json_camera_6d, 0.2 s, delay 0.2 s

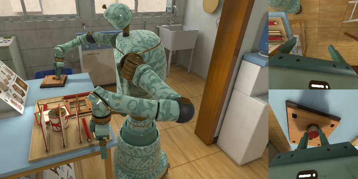R -644 -121 1546, -21 92 33, 64 38 -67, 36. L -120 216 728, -2 87 49, 15 49 -86, 110. Base. Camera 717, 2 -88 -48
{"right": {"position": [-0.644, -0.121, 1.546], "rotation": [0.743, -0.071, 0.665, 0.637, 0.380, -0.671], "gripper": 0.036}, "left": {"position": [-0.120, 0.216, 0.728], "rotation": [0.989, -0.051, 0.141, 0.148, 0.487, -0.861], "gripper": 0.110}, "base": [0.000, 0.000, 0.000]}

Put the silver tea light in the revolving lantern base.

{"right": {"position": [-0.644, -0.114, 1.550], "rotation": [0.743, -0.070, 0.666, 0.637, 0.381, -0.670], "gripper": 0.026}, "left": {"position": [-0.120, 0.216, 0.728], "rotation": [0.989, -0.051, 0.141, 0.148, 0.487, -0.861], "gripper": 0.110}, "base": [0.000, 0.000, 0.000]}
